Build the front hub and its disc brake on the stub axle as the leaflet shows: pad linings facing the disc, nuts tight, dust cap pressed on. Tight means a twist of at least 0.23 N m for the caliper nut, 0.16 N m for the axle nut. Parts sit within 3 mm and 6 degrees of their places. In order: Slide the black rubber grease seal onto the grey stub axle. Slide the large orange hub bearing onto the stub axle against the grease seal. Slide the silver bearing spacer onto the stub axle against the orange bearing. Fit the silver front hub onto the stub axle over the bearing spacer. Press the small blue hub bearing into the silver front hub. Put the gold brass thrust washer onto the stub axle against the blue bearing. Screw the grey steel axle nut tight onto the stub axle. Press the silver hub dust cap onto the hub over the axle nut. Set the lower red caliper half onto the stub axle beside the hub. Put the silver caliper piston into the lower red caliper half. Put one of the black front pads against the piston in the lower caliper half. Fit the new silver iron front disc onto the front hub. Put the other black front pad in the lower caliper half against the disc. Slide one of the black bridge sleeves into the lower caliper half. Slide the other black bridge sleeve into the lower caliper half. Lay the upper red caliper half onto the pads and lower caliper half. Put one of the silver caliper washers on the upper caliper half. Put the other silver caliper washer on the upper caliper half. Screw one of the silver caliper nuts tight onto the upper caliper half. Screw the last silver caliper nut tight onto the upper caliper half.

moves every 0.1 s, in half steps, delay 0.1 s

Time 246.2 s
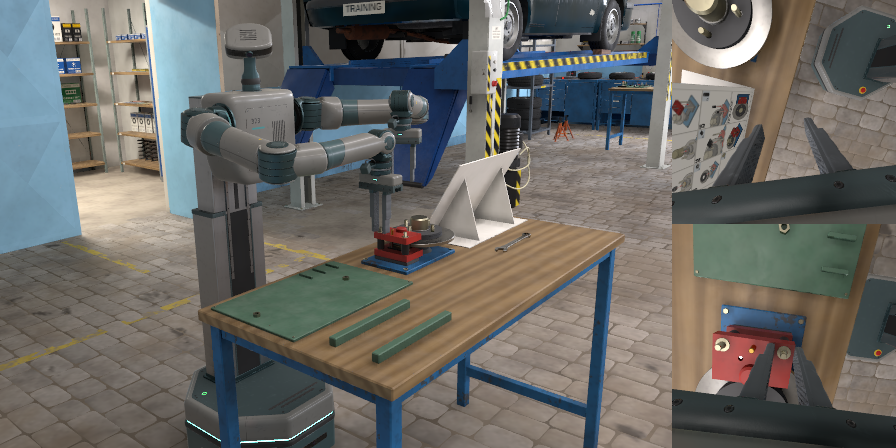C516 R527636707500600500426500567029e457573660 L551614784500600500405500531060e570562865

R463434452500454500500
R443460420500428500500
R430494400500410500500
R423528389500398500500
R419548385500394500500
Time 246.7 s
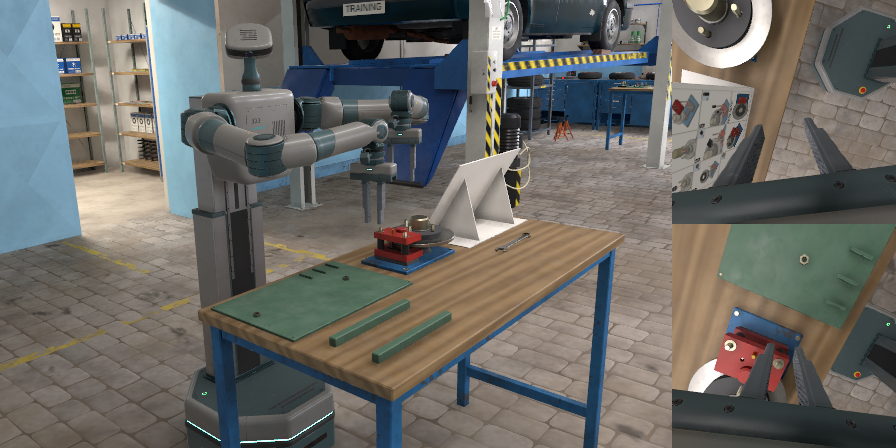C516 R521627697500600500408500540029e448567653 L551614785500600500405500531060e570561865

R421558389500392502500
R422562393500396502500
R432564406500404500500
R441560418500416500500
R454554437500432500500
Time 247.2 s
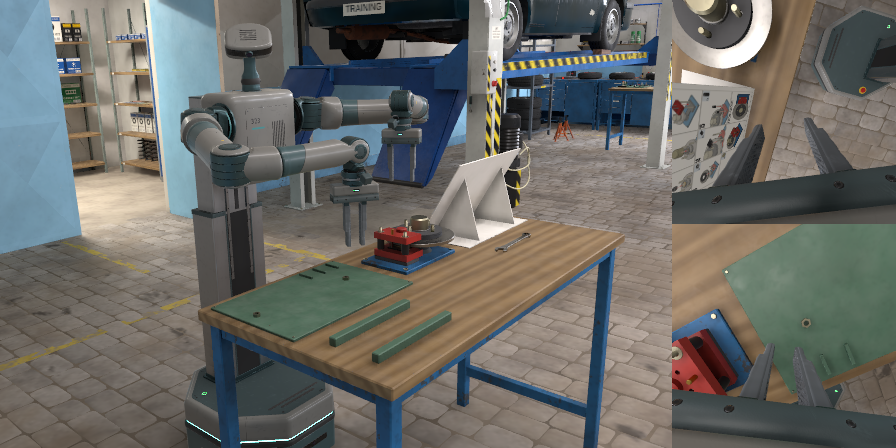C516 R506638675500600500404500471029e427572642 L551614784500600500405500531060e570562866

R467546456498448500500
R480530475498466500500
R489516487
hold
hold
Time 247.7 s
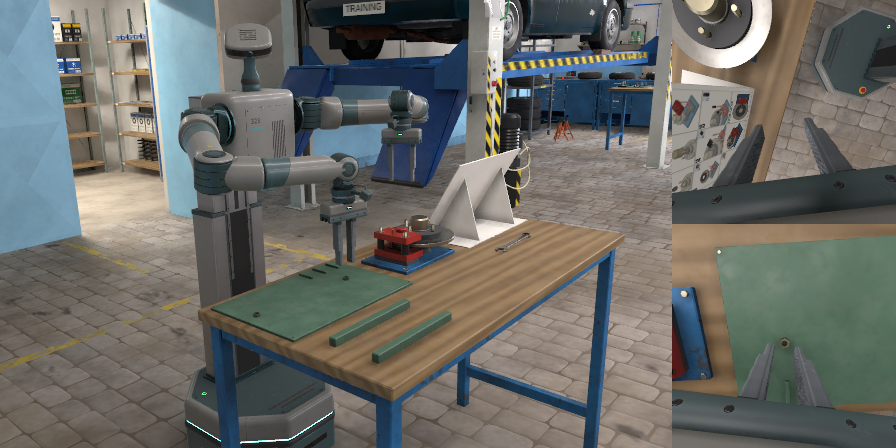C516 R500646666500600500420500440029e419575640 L551614784500600500405500531060e570562866

hold
hold
R498522500
R500544500
R498556500
R500550500
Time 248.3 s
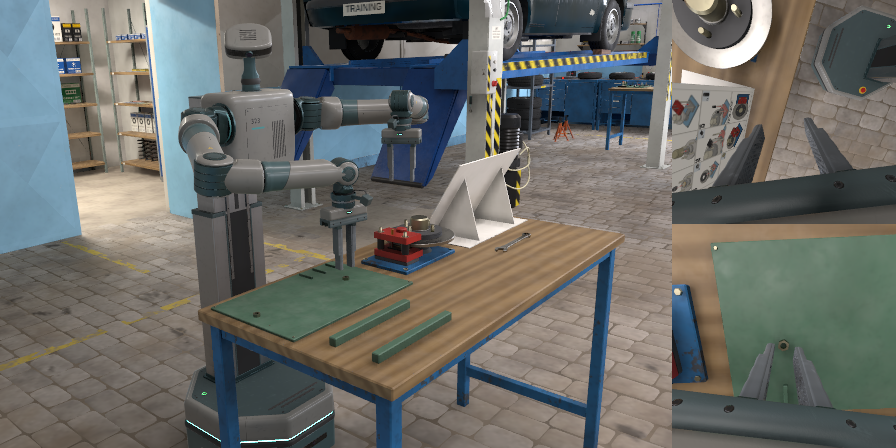C516 R500651666500600500421500439029e419576640 L551614784500600500405500531060e570562865

R498538502
R498526502
R498514500
hold
R498502500
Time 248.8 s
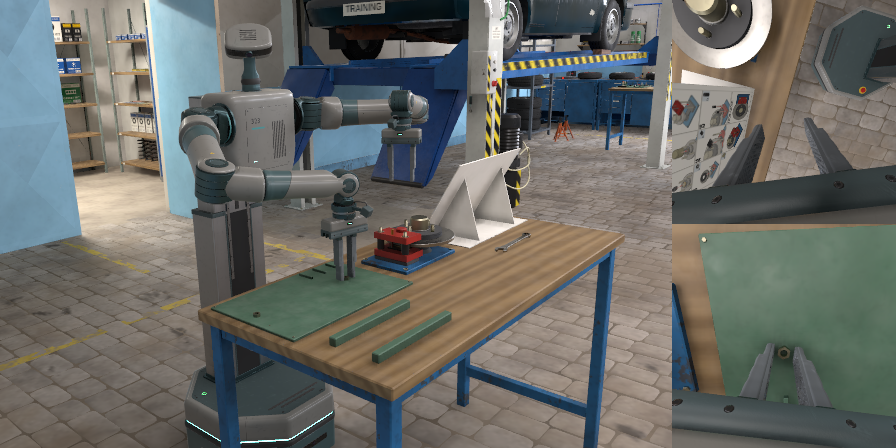C516 R500657666500600500421500439029e419580641 L551614784500600500405500531060e570562865

R498500502500500500480
hold
hold
hold
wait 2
R496480500
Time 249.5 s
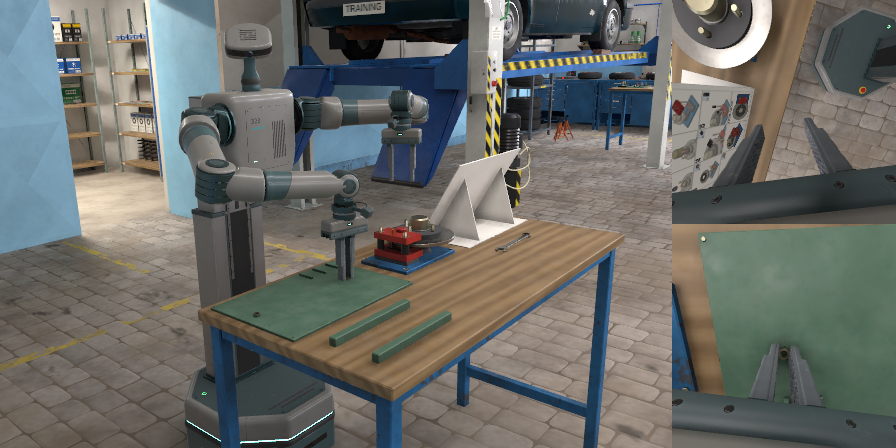C516 R500658666500600500421500439016e419581641 L551614784500600500405500531060e570562865

R498460500
R500430502500498500500
R510412507500494500500
R539404522500484500500
R570406542500472500500
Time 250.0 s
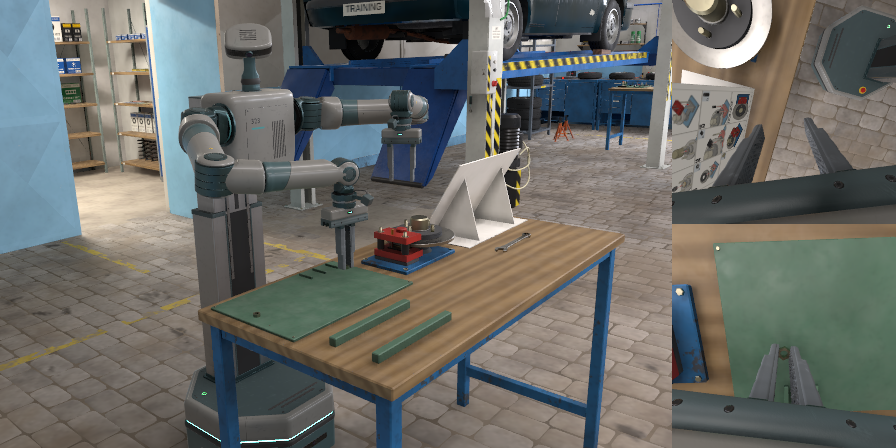C516 R502646667500600500422500437016e420575641 L550614784500600500405500531060e570562865

R599416560500464500500
R616422569500458500500
R622430574500458500500
R622436574500458498500
R616444569500460498500
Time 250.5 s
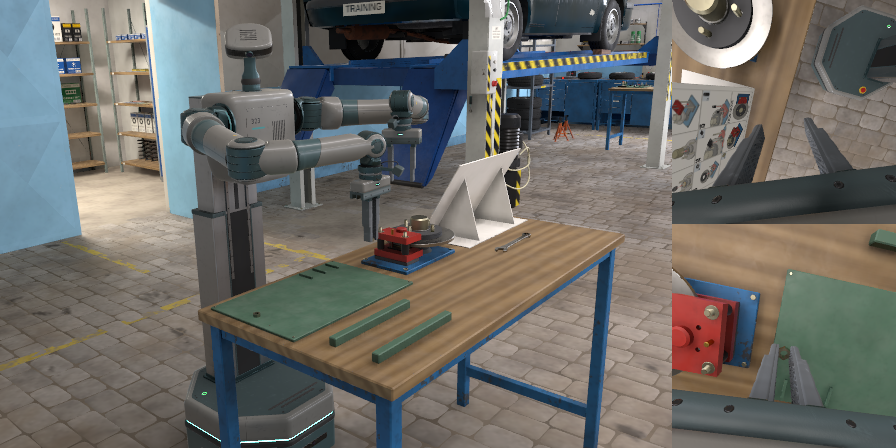C516 R521632678499600500440500420016e439568647 L551614784500600500405500531060e570562865

R606456565500464498500
R593476556498468498500
R577498549498474498500
R554518533498478498500
R533528520500484498500
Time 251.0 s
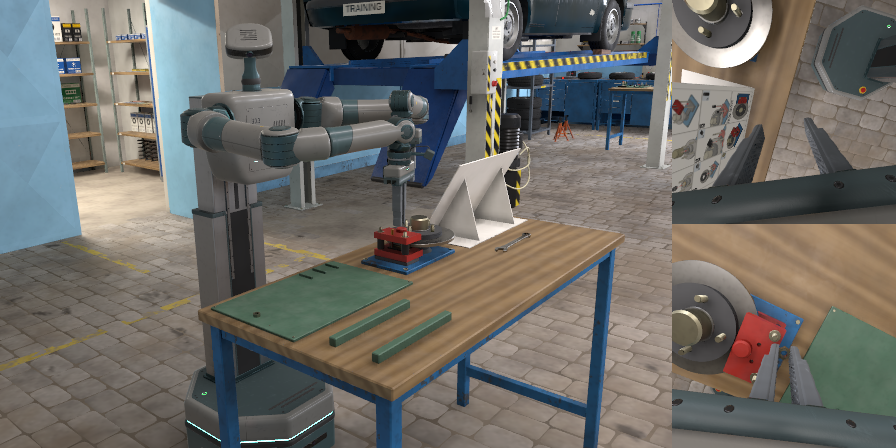C516 R541626690499600500459500409016e459563661 L551614784500600500405500531060e570561865

R515524509500490498500
hold
R500504502
hold
hold
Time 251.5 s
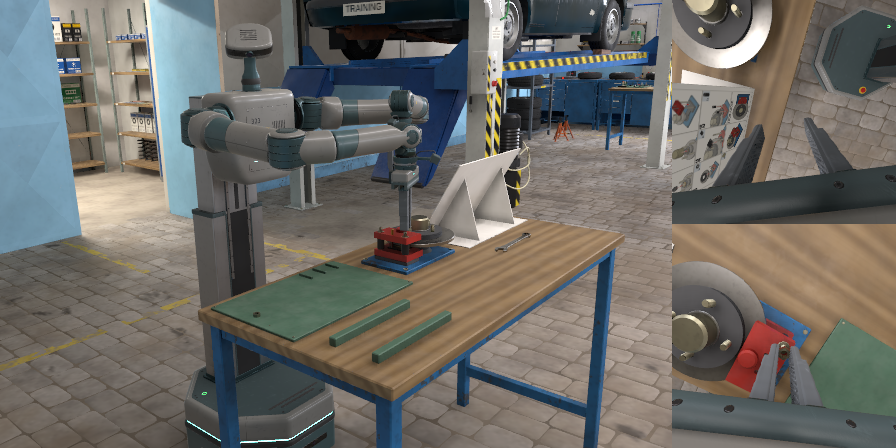C516 R544630691500600500465500406016e463565665 L551614784500600500405500531060e570561865

hold
R496502500
R496506500
R496512500
R496512500
R496514500
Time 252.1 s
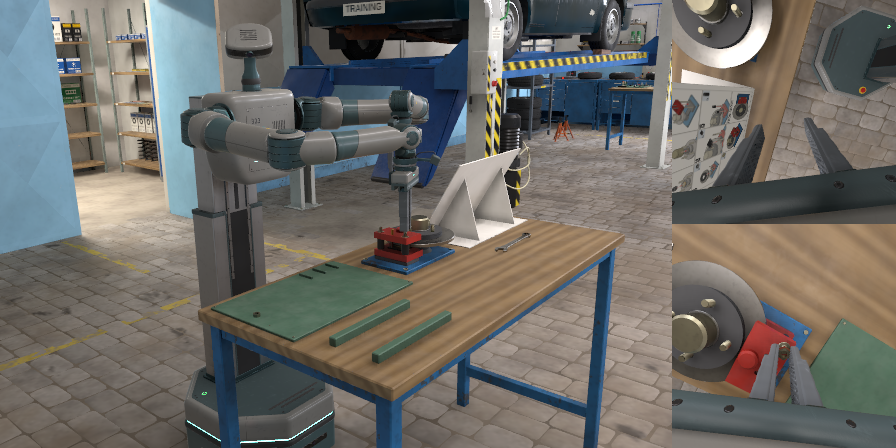C516 R544631692500600500465500406016e463565665 L551614784500600500405500531060e570561865

R496514500
R496512500
R498508500
hold
hold
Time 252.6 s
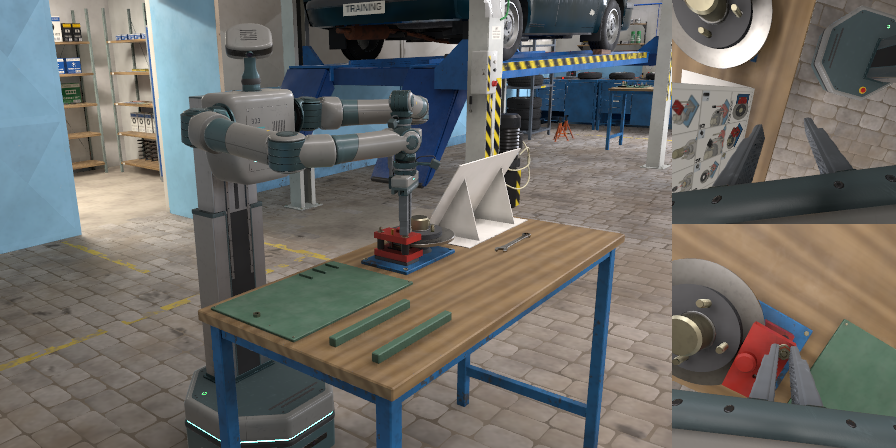C516 R544634691500600500465500406016e463567665 L551614784500600500405500531060e570561865

hold
R498502502500546500500
R498502502500592500500
R498502502500630500500
R498502502500646500500
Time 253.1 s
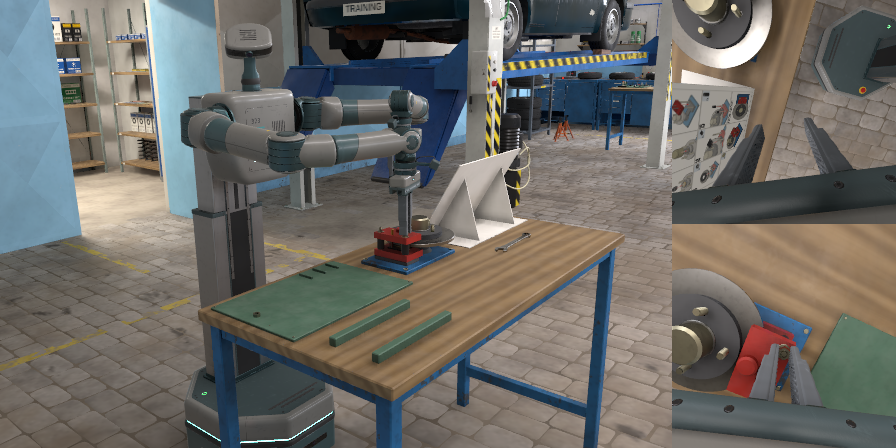C516 R544634691500600500449500414016e463567665 L551614784500600500405500531060e570562865

R498502502500650500500
R498502502500652500500
R498502502500654498500
R498502502500654498500
R498502502500654498500
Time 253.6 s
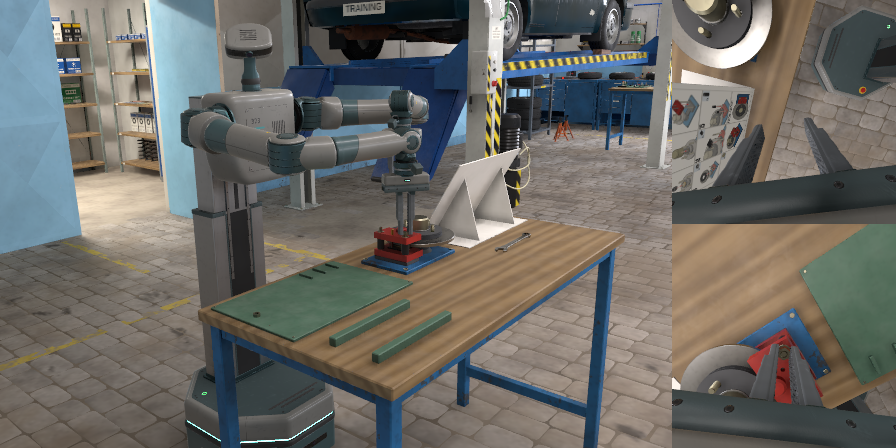C516 R544634691500600500400500507016e463569665 L551614784500600500405500531060e570562865

R498502502500654500500
R498500502500654500500
R498500502500654500500
R498500502500652498500
R498500502500652498500
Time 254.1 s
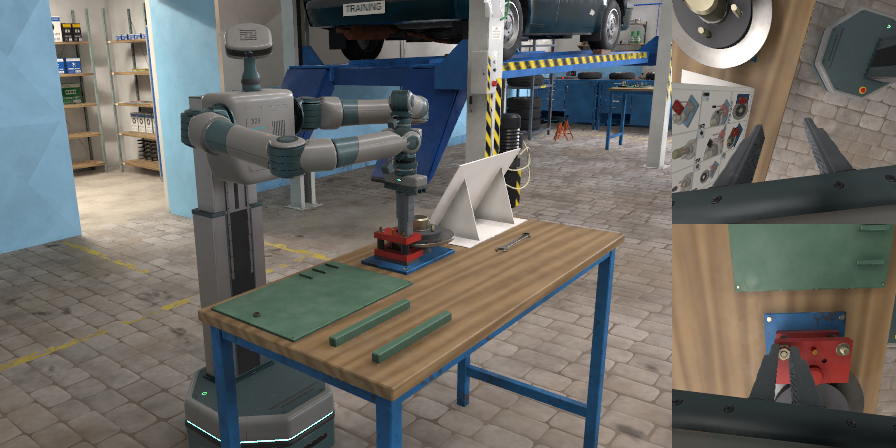C516 R544634691500600500447500585016e463571665 L551614784500600500405500531060e570562865

R498500502500654498500
R498500502500656500500
R498500502500658500500
R498500502500660500500
R498500502500660500500
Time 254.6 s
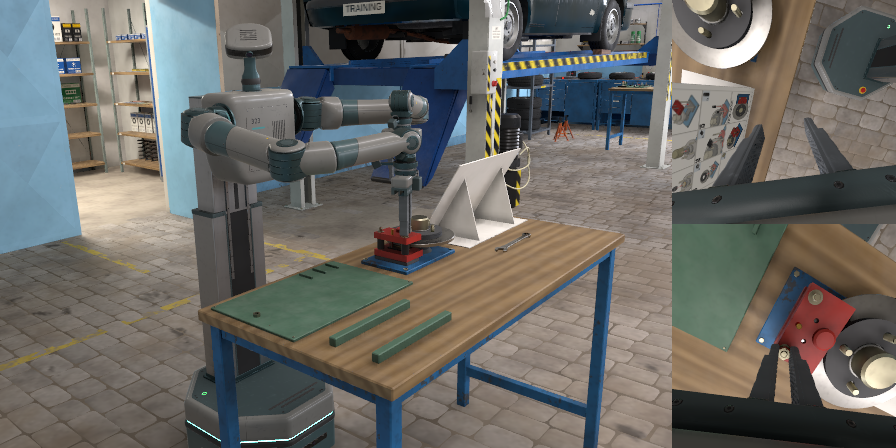C516 R544634691500600500555500583016e463574666 L551614784500600500405500531060e570561865

R498500502500660500500
R498500502500660500500
R498500502500662500500
R498498502500662500500
R498498502500662500500
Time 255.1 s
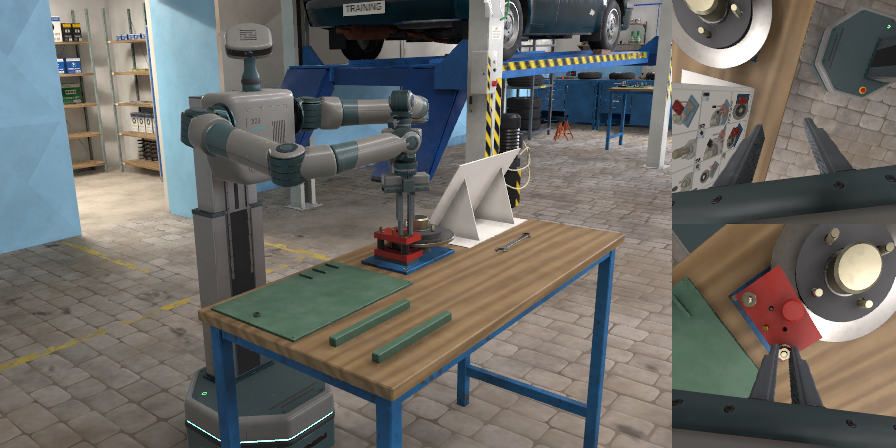C516 R544634691500600500600500501016e463576666 L551614784500600500405500531060e570561865

R498498502500642500500
R498498502500598500500
R498498502500552500500
hold
hold
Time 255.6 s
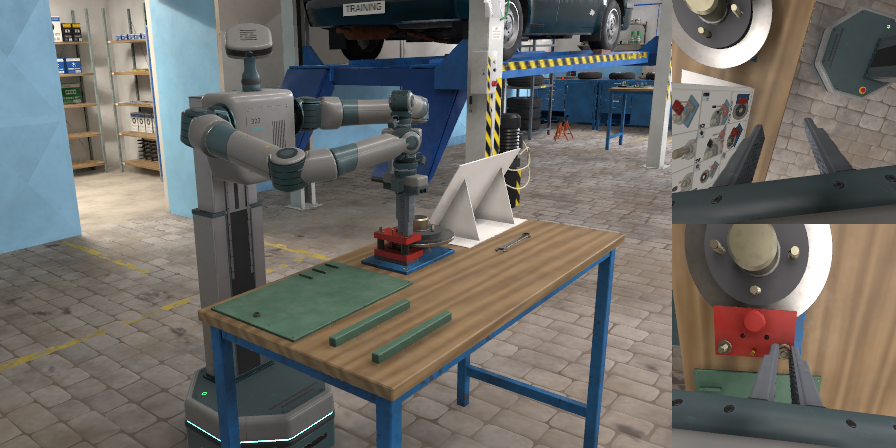C516 R544634691500600500566500425016e463579667 L551614784500600500405500531060e570561865

hold
R498498502500498500515
R498498502500488500512
R496498500500450500500
R496498500500406500500
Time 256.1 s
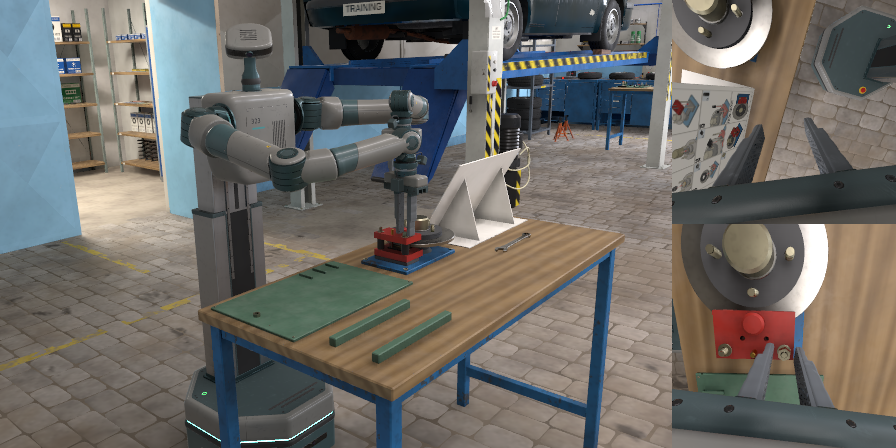C516 R544634692500600500566500425028e463579667 L551614784500600500405500531060e570561865

R496498498500372500500e498466492
R496498498500356500500
R496496498500350500500
R496498500500348500500
R498496500500348500500
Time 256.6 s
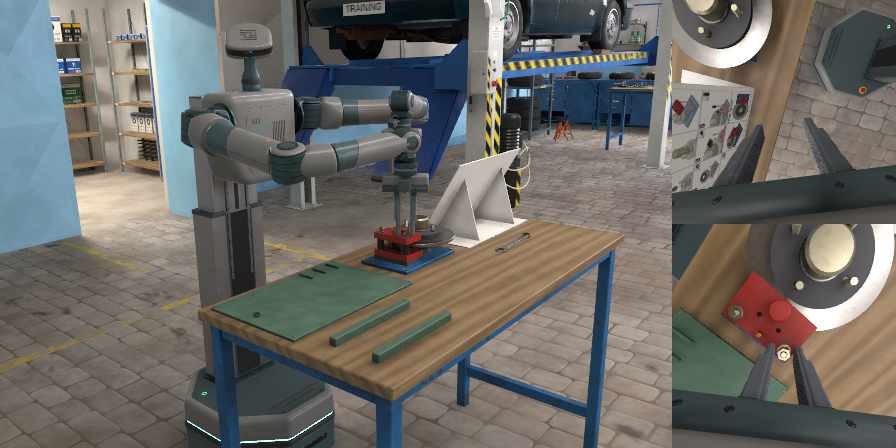C516 R544634692499600500600501493028e463574666 L551614784500600500405500531060e570561865

R498498502502348500500
R498498500502348500500
R496498500502348500500
R496498500500348498500
R496498500500346498500
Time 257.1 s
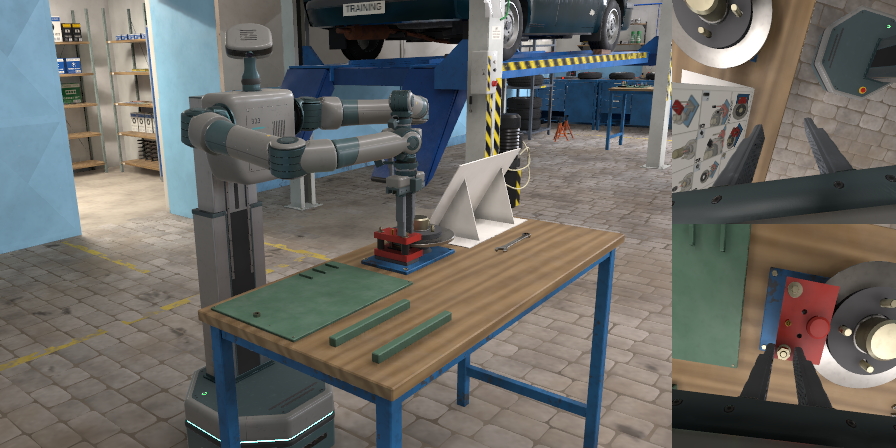C516 R544634691499600500557501582028e463571665 L551614784500600500405500531060e570561865

R498498500500346498500
R498498500500346500500
R498496502500348500500
R498498502500348500500
R496498502500348500500
